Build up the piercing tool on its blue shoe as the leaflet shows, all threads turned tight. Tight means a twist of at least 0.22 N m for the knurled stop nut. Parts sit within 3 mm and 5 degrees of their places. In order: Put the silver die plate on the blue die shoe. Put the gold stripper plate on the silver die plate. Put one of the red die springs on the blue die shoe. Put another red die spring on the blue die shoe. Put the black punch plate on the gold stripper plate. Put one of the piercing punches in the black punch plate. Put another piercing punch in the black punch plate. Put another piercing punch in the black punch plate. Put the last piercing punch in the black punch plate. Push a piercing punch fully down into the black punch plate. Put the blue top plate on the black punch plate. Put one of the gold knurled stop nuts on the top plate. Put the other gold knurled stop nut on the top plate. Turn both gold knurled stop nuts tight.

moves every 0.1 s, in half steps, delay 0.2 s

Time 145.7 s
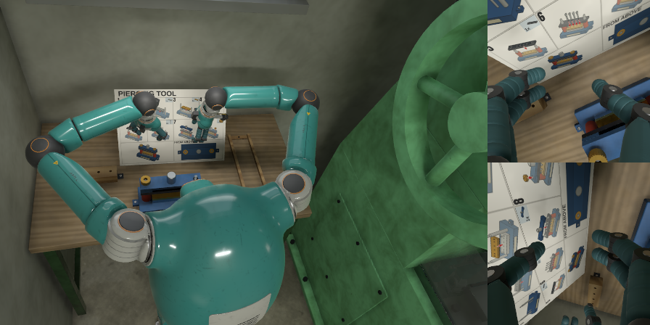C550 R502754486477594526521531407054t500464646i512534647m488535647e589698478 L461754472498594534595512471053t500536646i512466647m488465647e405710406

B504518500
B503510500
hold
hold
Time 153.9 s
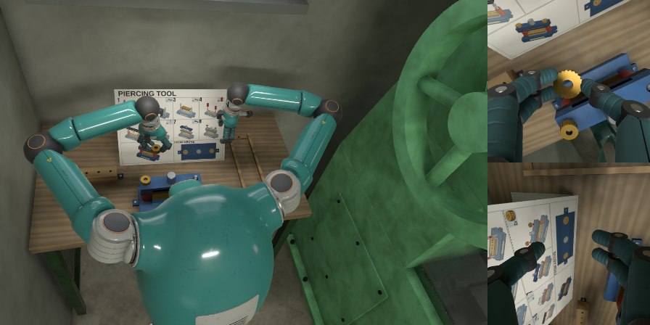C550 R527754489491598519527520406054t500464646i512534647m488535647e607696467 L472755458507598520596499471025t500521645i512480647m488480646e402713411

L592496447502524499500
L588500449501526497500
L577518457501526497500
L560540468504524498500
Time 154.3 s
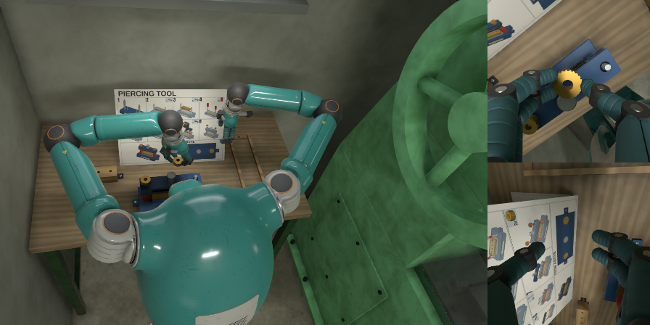C550 R527754489491598519527521406054t500464646i512534647m488535647e607696467 L492755446511597520588500453025t500521645i512480647m488480646e412712419

L535546480504518498500
L512536492502510499500
L502520499500504500500
L500508500500502500500
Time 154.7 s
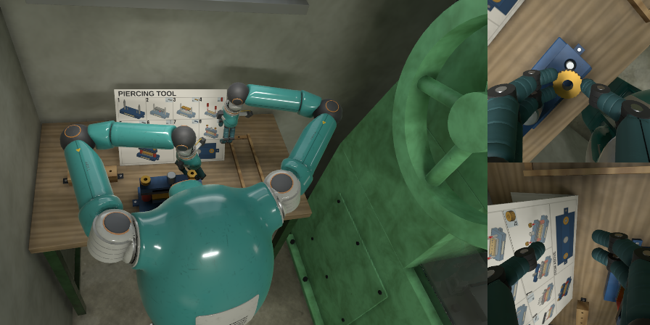C550 R527754489491598519527521406054t500464646i512534647m488535647e607696467 L503762440515597520580500440025t500521645i512480647m488480646e420716424

hold
hold
hold
L502498504
L506500508
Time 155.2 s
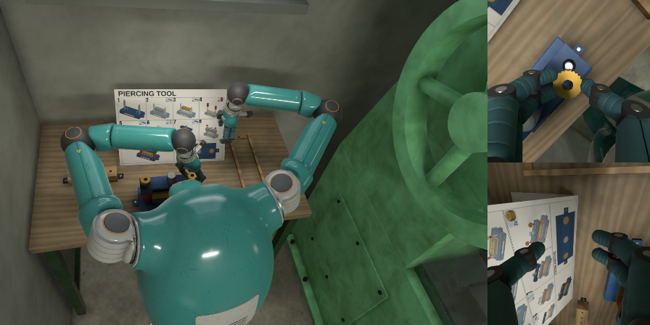C550 R527754489491598519527521406054t500464646i512534647m488535647e607696467 L503764440516597520579500439025t500521645i512480647m488480646e420718424

L507500510
L507500510
L508500507499500503500
L508502507
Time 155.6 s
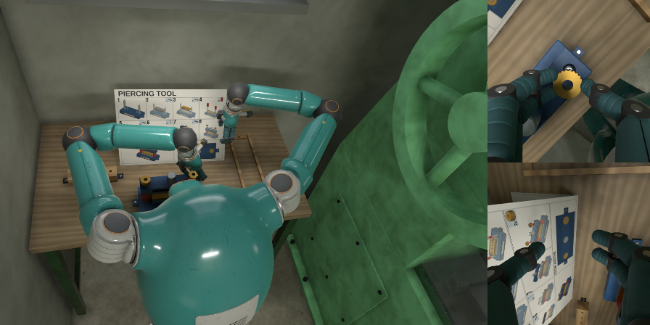C550 R527754489491598519526521406054t500464646i512534647m488535647e607696467 L504764442515597520579500439025t500521645i512480647m488480646e421718425

L507500510
L506502508
L504506503
L501510502
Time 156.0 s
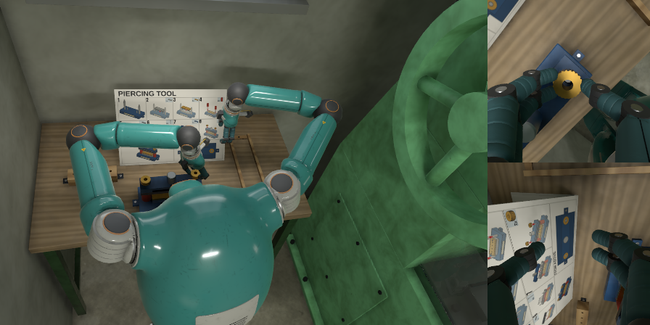C550 R527754489491598519527521406054t500464646i512534647m488535647e607696467 L506764443514597520579501439025t500521645i512480647m488480646e424717426

L500510500
L500510500
L500512500
L500510500
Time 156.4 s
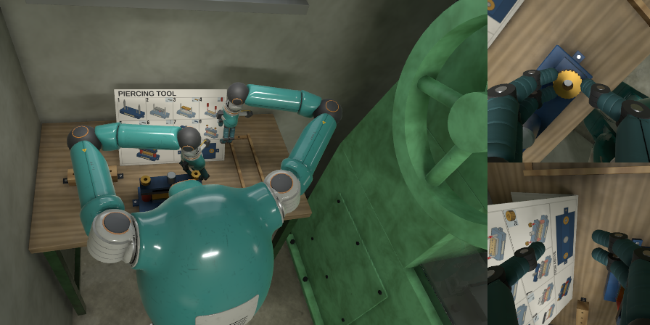C550 R527754489491598519527521406054t500464646i512534647m488535647e607696467 L506766444514597520579501439025t500521645i512480647m488480646e424718426

hold
L500500500
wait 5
Lt500488496i500510497m500509497
R500498500 L498498501t500496499i500503499m500503499
Lt500501500i500499500m500499500
R500498500 L500496500t500502500i500498500m500498500
L500482500t500503500i500497500m500496500
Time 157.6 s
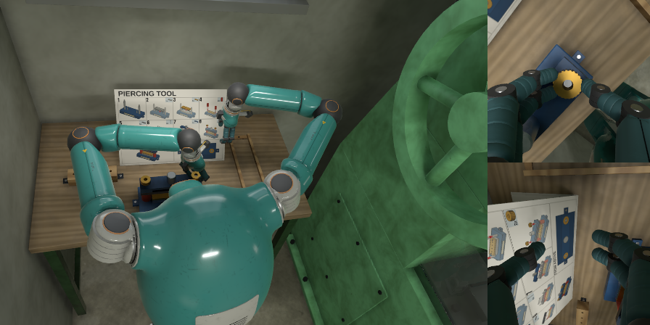C550 R527754489491598519527521406054t500464646i512534647m488535647e607696467 L506768444514597520579501439025t500522646i512480647m488480646e424719426

L500466500t500504500i500495500m500495500
L496450504500494500500t500512500i500487500m500488500
R500500500 L486442512502488499500
L466452531504480500500m500492500
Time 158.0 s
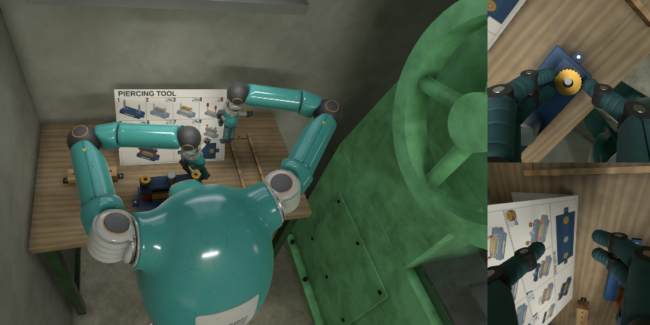C550 R527754489491598519527521406054t500464646i512534647m488535647e607696467 L506764444514597520579501439032t500526646i512476647m488476646e424717426

R498500496500498500500 L447468549504474500500
R493500486498488496500 L434480560504472498500
R485500470499476494500 L427484568505472497500
R474498448497460490500 L425488569506474499500
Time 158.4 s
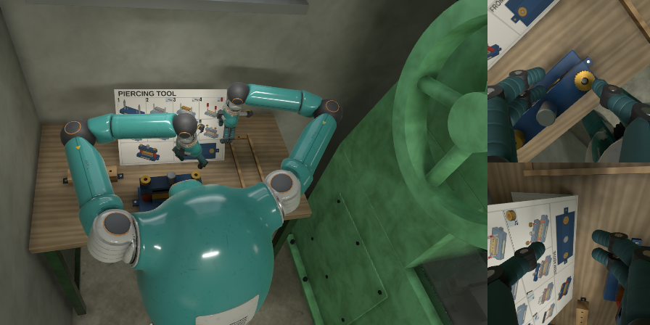C550 R527754488491598519527521406054t500464646i512534647m488535647e607696467 L499754450512596524587502451053t500536646i512465647m488466647e420711424

R466494432496446488500 L427488568506474499500
R462494425495440487500 L433492563506474499500
R463494422494440487500 L444500553506474499500
R463494422493438490500e444490517 L463514534505480497500
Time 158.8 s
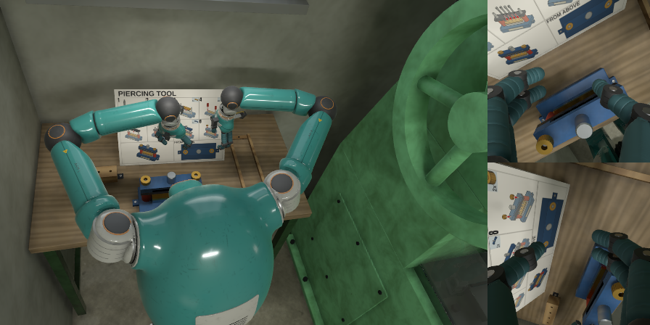C550 R522753478493599515554516417054t500464646i512534647m488535647e601696470 L483751465507595529595502470054t500536646i512465647m488466647e412711419

R463494422493436490500e438490515 L481524516504488498500e490510494
R462494421493438490500e432494516 L494520505
R462492425492440493500e429496511
R468502436492442493500
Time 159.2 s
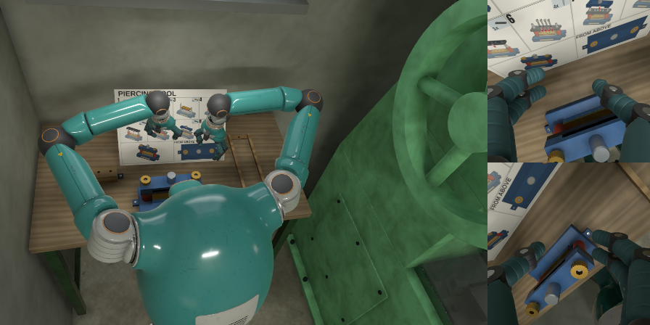C550 R514752461496600508587507451054t500464646i512534647m488535647e589694474 L474753473504594533599501484054t500536646i512465647m488466647e409713417

R476508452493448495500
R485520470494460496500
R493526486495472498500
R497518495497486499500
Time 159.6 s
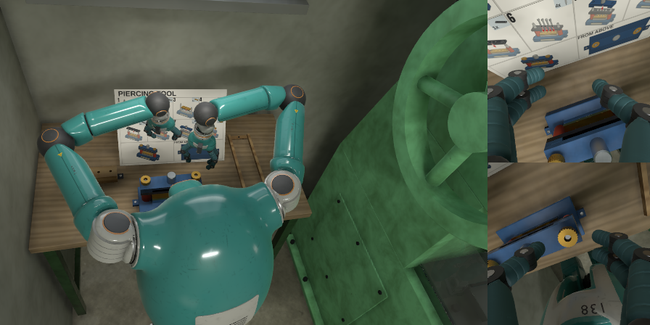C550 R507752446500600503600501491054t500464646i512534647m488535647e575695477 L474754473504594534599501484054t500536646i512465647m488466647e409713416

hold
hold
hold
R501514502498500501500t500504500i500495500m500496500
